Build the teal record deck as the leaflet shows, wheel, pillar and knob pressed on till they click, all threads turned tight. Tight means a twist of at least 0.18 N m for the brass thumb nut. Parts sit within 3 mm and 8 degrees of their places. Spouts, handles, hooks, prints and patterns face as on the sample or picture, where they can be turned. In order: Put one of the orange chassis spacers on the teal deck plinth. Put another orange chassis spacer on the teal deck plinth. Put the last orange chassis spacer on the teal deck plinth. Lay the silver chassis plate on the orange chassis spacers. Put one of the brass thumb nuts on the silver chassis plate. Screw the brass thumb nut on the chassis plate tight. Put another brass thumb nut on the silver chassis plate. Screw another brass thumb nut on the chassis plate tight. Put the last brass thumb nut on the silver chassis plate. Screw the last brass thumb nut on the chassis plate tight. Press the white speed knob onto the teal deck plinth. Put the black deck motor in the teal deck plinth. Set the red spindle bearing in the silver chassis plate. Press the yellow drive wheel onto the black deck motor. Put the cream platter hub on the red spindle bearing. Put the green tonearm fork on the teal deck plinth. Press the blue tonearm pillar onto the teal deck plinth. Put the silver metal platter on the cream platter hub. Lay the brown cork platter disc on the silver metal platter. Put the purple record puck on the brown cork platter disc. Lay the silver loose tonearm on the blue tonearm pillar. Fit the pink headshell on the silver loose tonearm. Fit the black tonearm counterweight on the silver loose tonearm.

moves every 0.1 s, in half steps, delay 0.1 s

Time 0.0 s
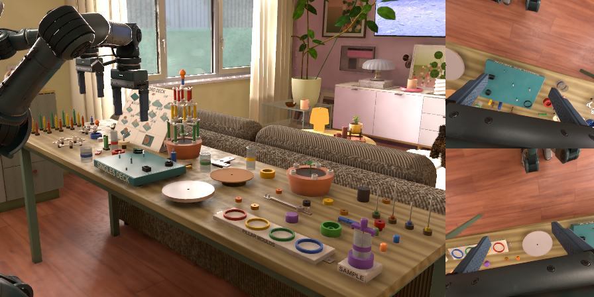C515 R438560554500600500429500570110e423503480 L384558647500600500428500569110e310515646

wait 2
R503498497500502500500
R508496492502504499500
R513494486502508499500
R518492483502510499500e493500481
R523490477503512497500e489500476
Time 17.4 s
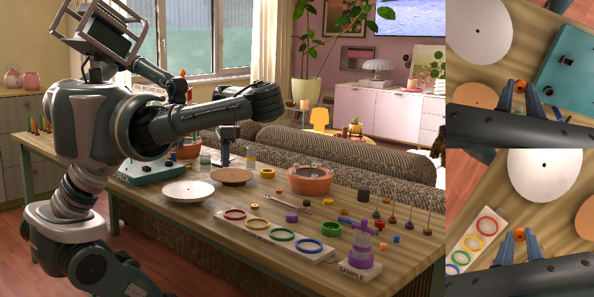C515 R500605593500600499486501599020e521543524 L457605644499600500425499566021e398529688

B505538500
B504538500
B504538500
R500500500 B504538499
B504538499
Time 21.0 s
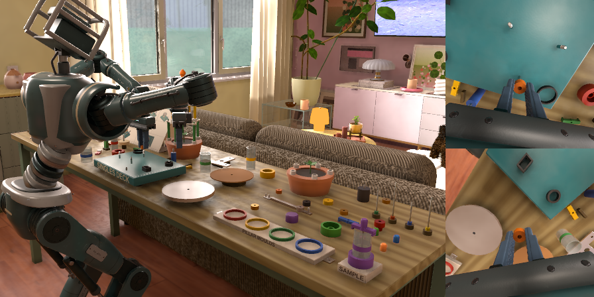C515 R461605645500600499486501599020e484543574 L419620696500600501425499566021e366536739

L500510500
L500510500
L500510500e505500496
L500510500e505498496
L500510500
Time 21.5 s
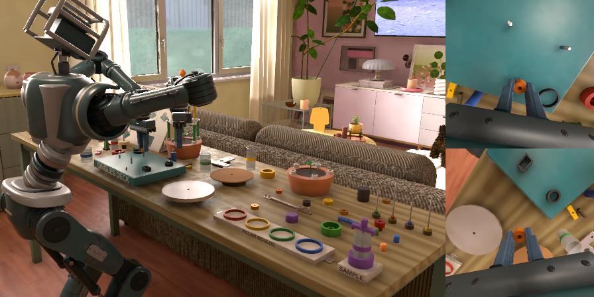C515 R461605645500600499486501599020e484543574 L419623696500600501424499565021e367537739

L500510500
L500510500
L500510500
L500500500
hold
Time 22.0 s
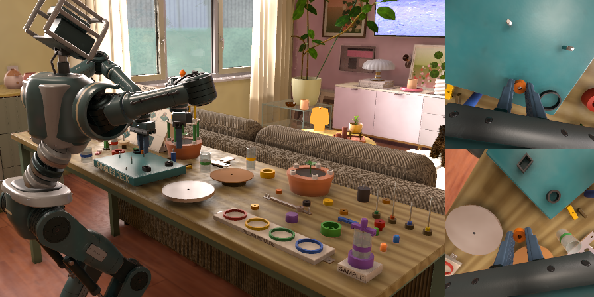C515 R461605645500600499486501599020e484543574 L419624696500600501424500565021e367537739

hold
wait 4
L501498498
L501496498
L500498500498502501500
L500500500
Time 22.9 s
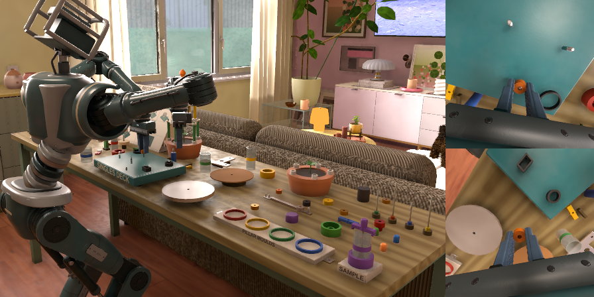C515 R461605645500600499486501599020e484543574 L419624696500600501425500566021e367537739

L500504500
L500508500
L500510500
L500510500
L500510500
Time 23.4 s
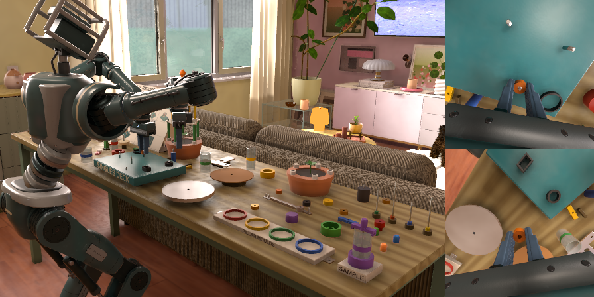C515 R461605645500600499486501599020e484543574 L419626696500600500425500566021e368539740

L500510500
L500510500
L500510500
L500510500
L500508500
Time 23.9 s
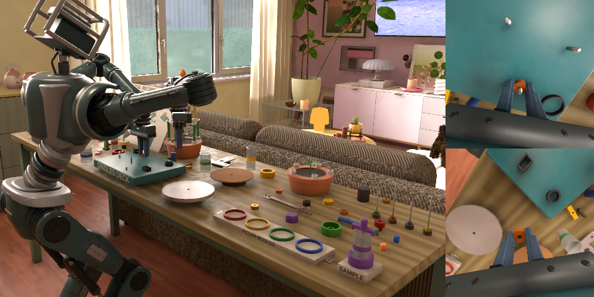C515 R461605645500600499486501599020e484543574 L419628696500600500425500566021e368540740

L500500500
hold
hold
hold
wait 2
L500500500500500500511
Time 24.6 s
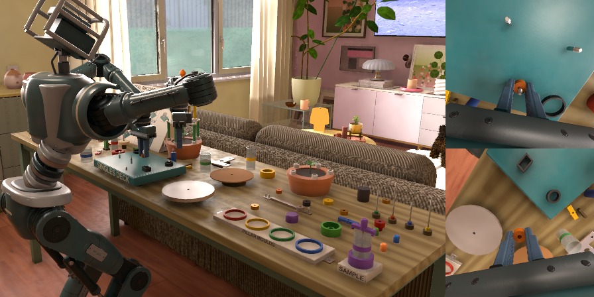C515 R461605645500600499486501599020e484543574 L419628696500600500425500566021e368540740

hold
hold
hold
hold
R486502508 L499482502
R464506520 L496456507
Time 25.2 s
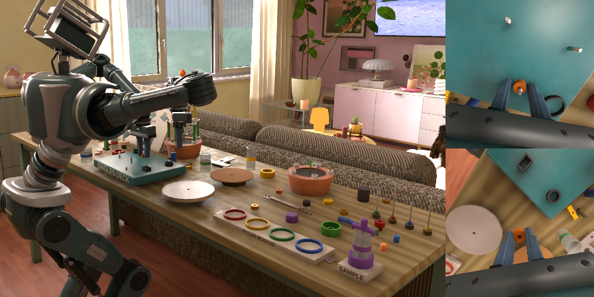C515 R461605645500600499487501599020e484543575 L419628696500600500425500566032e368539740

R439510535500498500500 L488432526
R421514544 L478418548500502500500
R408518552502496499500e496474607 L468414567501504502500
R403518555e485474620 L463414576501504502500
R400518558502496499500e474482627 L462412581
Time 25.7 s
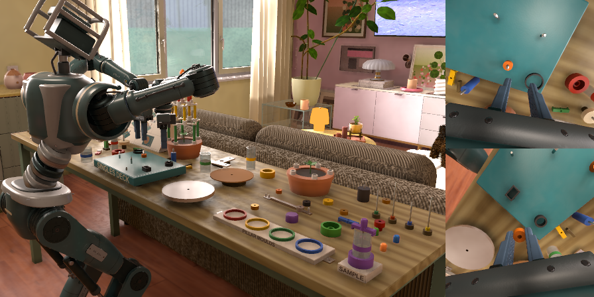C515 R441609656501600499484501599020e484537601 L414607708499600500426499568032e348532744

R398518559e464490628 L462412581502502499500
R403520555501498502500e457496617 L463416576502504501500
R414524550501498502500e452502604 L466422572501504502500
R436530538502498501500 L471436560
R461536523502498499500 L477452546
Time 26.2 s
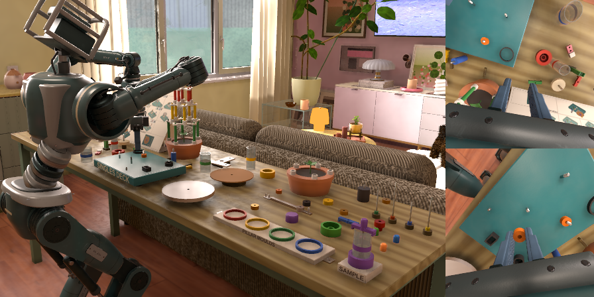C515 R415615671501600499482501598020e472536632 L403584729500600500428500570032e329529745

R482528509 L488472526
L496490509
L501498502
hold
hold
